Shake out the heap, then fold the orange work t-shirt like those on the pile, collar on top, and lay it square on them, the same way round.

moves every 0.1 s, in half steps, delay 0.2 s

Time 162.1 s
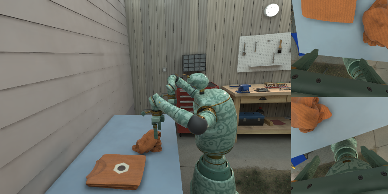C515 R547617553499600499525501597110e565555623 L512620471501600500524500597110e556581416

hold
L498502507
L494504517500500500495e484500509
L488508534e471498519
L482514548500500500496e465486527
R501498501 L477518560
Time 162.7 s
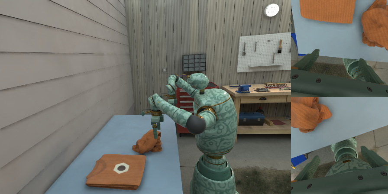C515 R547617553500600499525501597110e565555623 L510620474501600500524500597105e555581417

L474518569501500501495
L471520574
L471522574501500501496
L472522576
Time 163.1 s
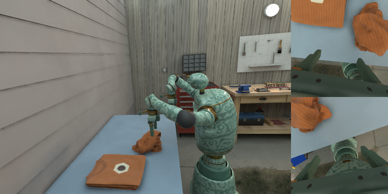C515 R547617553499600499525501597110e565555623 L505625487501600500524500597096e545577425

L471522577501500501496
L471522577
L470522576500500503495
L471522574
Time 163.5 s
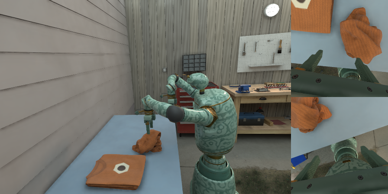C515 R547617553499600499525501597110e565555623 L499630504501600500525500597088e534574438

L471520574501500501496
L470520576
L470522576501500501496
L470522576
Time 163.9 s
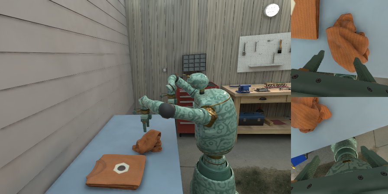C515 R547617553500600499525501597110e565555623 L492635521501600500525500597079e526574454

L470522576501500501497
L473520570
L476516562
L480512549500500503500
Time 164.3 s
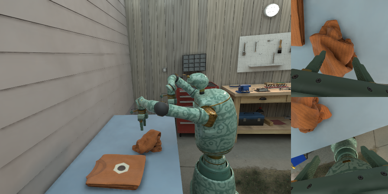C515 R547617553500600499525501597110e565555623 L485641537501600500525500597072e520578471

L486508535
L492504521
L497500508501500501497
L500498500500500500497
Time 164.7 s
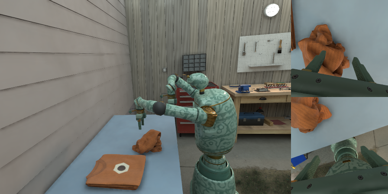C515 R547617553500600499525501597110e565555623 L482643547500600500525500597072e518581483

L501498499500500500500
L501500499
hold
hold
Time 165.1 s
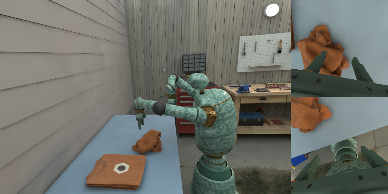C515 R547617553500600499525501597110e565555623 L481643547500600500525500597069e518581485

L500498500
hold
L500500500
L500508500
L500518500500500500497
L500532500
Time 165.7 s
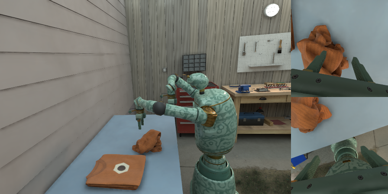C515 R547617553500600499525501597110e565555623 L481644547500600500525500597069e518582485

L500542503
L500550503
L500554503500500500495
L500556500
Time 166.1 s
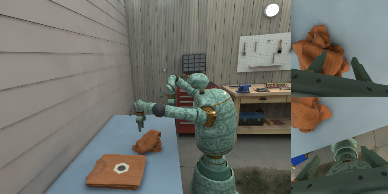C515 R547617553500600499525501597110e565555623 L481650548500600500525500597066e517585485

L500558500
L501558501e497526506
L501556501
L503550500
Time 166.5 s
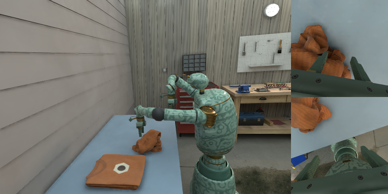C515 R547617553500600499525501597110e565555623 L481665548501600500525500597061e516594487

L503540500
L504530499
L503520500
L503510500
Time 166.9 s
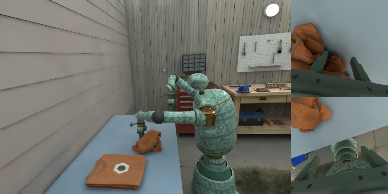C515 R547617553499600499525501597110e565555623 L481675548500600500525500597061e515599487

hold
hold
hold
hold
hold
